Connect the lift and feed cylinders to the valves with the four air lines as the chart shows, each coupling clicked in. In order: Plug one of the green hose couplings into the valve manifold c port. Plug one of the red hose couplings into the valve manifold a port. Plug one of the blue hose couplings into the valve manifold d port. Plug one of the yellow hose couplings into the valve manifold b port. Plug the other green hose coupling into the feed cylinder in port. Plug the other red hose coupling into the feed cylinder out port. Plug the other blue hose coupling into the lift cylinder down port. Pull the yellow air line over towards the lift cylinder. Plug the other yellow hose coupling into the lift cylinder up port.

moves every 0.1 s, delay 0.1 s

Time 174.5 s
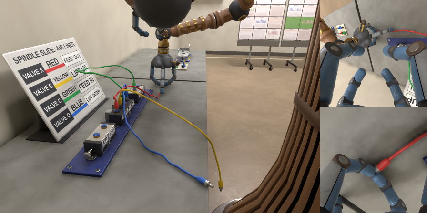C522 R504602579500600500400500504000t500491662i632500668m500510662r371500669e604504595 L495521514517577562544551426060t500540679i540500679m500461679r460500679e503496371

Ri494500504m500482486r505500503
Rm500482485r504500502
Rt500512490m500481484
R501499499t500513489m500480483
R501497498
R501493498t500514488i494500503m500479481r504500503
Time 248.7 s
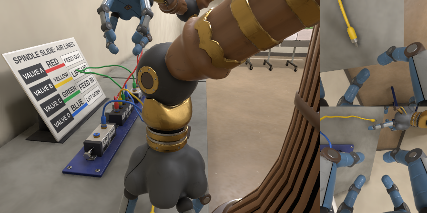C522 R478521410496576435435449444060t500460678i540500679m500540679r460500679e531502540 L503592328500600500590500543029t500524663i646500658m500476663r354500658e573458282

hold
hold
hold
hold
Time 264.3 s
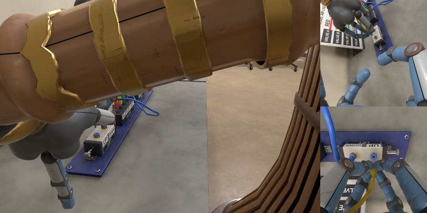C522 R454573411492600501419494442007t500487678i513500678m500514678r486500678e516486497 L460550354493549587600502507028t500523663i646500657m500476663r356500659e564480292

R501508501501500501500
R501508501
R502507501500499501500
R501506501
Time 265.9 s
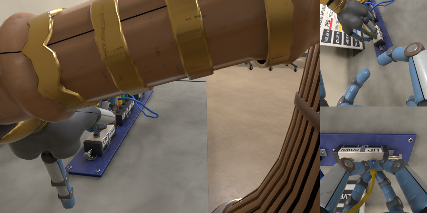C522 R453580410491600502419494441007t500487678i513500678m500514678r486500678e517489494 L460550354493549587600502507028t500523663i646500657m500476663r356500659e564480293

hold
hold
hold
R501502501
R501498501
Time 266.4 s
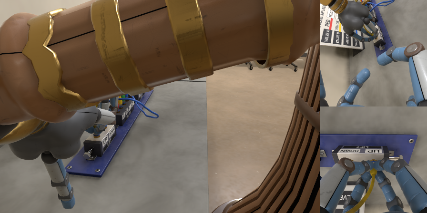C522 R454581410490600502419494441007t500487678i513500678m499513678r486499678e518489494 L460550354493549587600502507028t500523663i646500657m500476663r356500659e564480293

R501498501
hold
hold
hold
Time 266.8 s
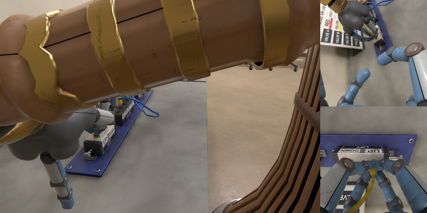C522 R454581410491600502419494441007t500487678i513500678m499513678r486499678e518489494 L460550354493549587600502507028t500523663i646500657m500476663r356500659e564480292

Rt500510492i481500487m500479486r521500486
Rt500489499i508500501m500508501r492500501
Rt500489499
R502498501t500488498i508501500m500508500r492501500
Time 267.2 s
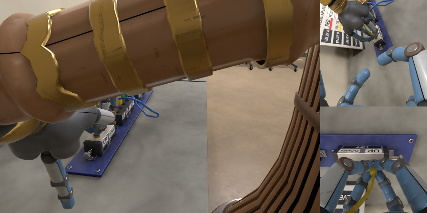C522 R453581410491600502419494441010t500484677i514499678m500514678r485499678e518489494 L460550354493549587600502507028t500523663i646500657m500476663r356500659e564480292

Rt500488498i508501500m500508500r492501500
Rt500483501i508500500m500508500r492501500
Rt500482504i508500500m500508500r492500500
Ri508500499m500508499r492500499
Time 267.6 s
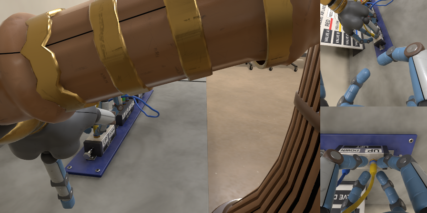C522 R454581410491600502419494441042t500464676i525500678m500525678r474500678e518489494 L460550354493549587600502507028t500523663i646500657m500476663r356500659e564480292

Rt500495502i508500499m500508499r492500499
Ri510500500m500510500r490500500
Ri512500501m500512501r488500501
Ri512500502m500511502r490500502
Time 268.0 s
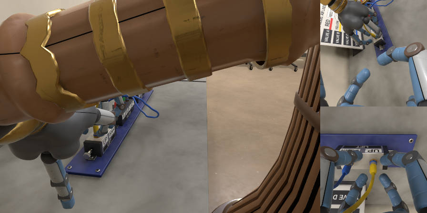C522 R454581410491600502419494441060t500456679i535500677m500535677r464500678e518489494 L460550354493549587600502507028t500523663i646500657m500476663r356500659e564480292

R501498501r493500501
R501495501
R502490501e496493499
R502479501
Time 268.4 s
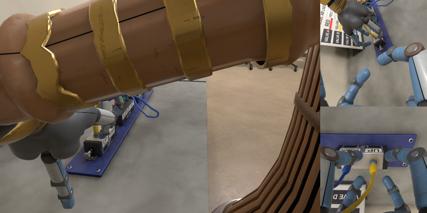C522 R454580410491600502419494441069t500456679i545500679m500544679r456500679e517488495 L460550354493549587600502507028t500523663i646500657m500476663r356500659e564480292

R501469502
R501459501
R502453501
R502450501e489478503
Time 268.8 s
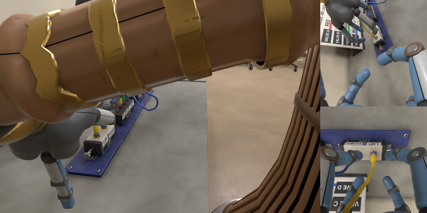C522 R454565410490599502419493441069t500456679i545500679m500544679r455500679e514483499 L460550354493549587600502507028t500523663i646500657m500476663r356500659e564480292

R501448501e489475502
R501447501e490476500
R501446501e490475498
R502445501e491475497
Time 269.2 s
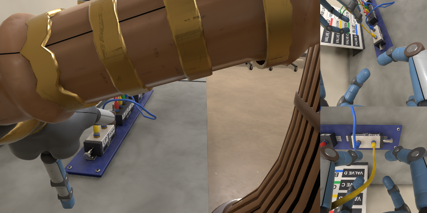C522 R454543411490599502419493441069t500456679i545500679m500544679r455500679e509473503 L460550354493549587600502507028t500523663i646500657m500476663r356500659e564480292

R502446501e492475496
R502452500e492475494
R501458500
R501469501
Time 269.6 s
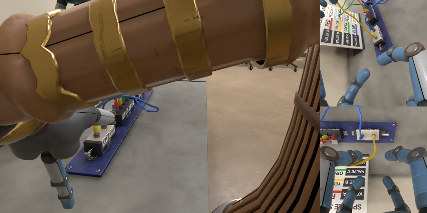C522 R454521411490599502419493441069t500456679i545500679m500544679r455500679e506463503 L460550354493549587600502507028t500523663i646500657m500476663r356500659e564480292

R502481501
R502491501
hold
hold
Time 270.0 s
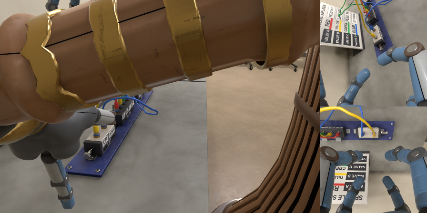C522 R454514411491600502419494441069t500456679i545500679m500544679r455500679e505461502 L460550354493549587600502507028t500523663i646500657m500476663r356500659e564480292

hold
hold
hold
hold
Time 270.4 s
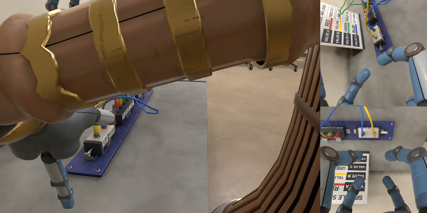C522 R454514411491600502419494441069t500456679i545500679m500544679r455500679e505461502 L460550354493549587600502507028t500523663i646500657m500476663r356500659e564480292

R501499501
R502499501t500499500m500501500 Lt500503500m500497500
R506498500500501502500 L504497498t500509500m500492500
R511498500500501504500 L506493495t500512504m500486506
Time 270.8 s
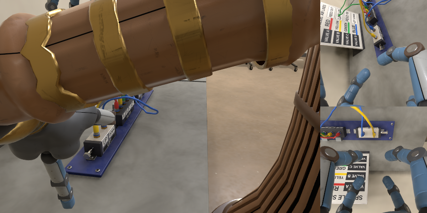C522 R454514410491600502419494441069t500456679i545500679m500544679r455500679e505461502 L460550354493549587600502507029t500524663i646500657m500476663r356500659e564480292

R520497498501500506500 L510488491t500516512m500483513
R529495496502500509500 L515483487t500513514m500487513
R537494495502500512500e499497504 L519479482m500492509
R541493494502500514500e496484505 L520477479m500497504
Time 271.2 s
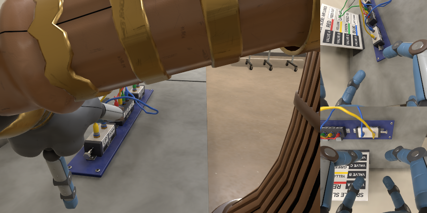C522 R463512409479598504420485442071t500455679i545500679m500545679r455500679e505462506 L465544349493549587600502507067t500543676i646500657m500457676r356500659e571477289

R543493494503500514500e493471499 L519479481
R542495494503500513500e492462493 L516483485
R537496495503500511500e494465488 L511487489t500501500
R531495496502500509500e497472483 L506491493
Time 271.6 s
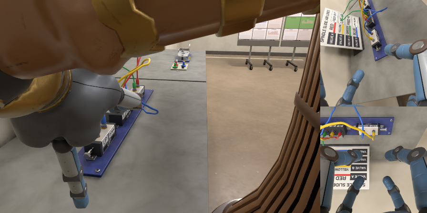C522 R480510406458590507425470441071t500455679i545500679m500545679r455500679e503449504 L472536341493549587600502507070t500544678i646500657m500455678r356500659e578473286

R522496497501500506500e498477487 L503496498
R513498499501500503500e499483489
R507499501501500501500
hold
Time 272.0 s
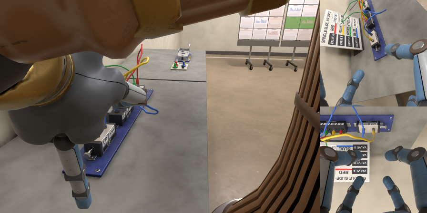C522 R488509405450586509428464440071t500455679i545500679m500545679r455500679e502442501 L473535339493549587600502507070t500545678i646500657m500455678r356500659e579472286

hold
hold
hold
hold
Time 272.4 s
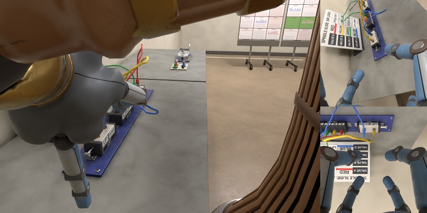C522 R488509405450586509428465440071t500455679i545500679m500545679r455500679e502441501 L473535339493549587600502507070t500545678i646500657m500455678r356500659e579472286

L502498501
hold
hold
hold
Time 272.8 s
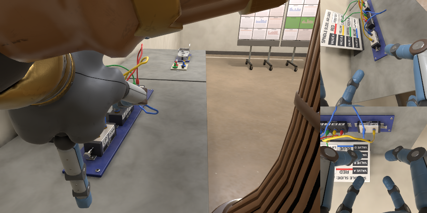C522 R488509405450586509428465440071t500455679i545500679m500545679r455500679e502441501 L473535339493549587600502507070t500545678i646500657m500455678r356500659e579472285

hold
hold
hold
hold
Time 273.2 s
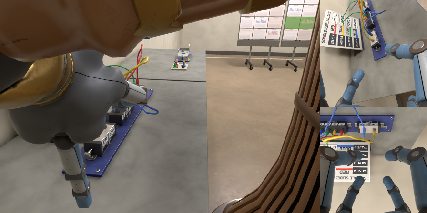C522 R488509405450586509428465440071t500455679i545500679m500545679r455500679e502441501 L473535339493549587600502507070t500545678i646500657m500455678r356500659e579472285

done
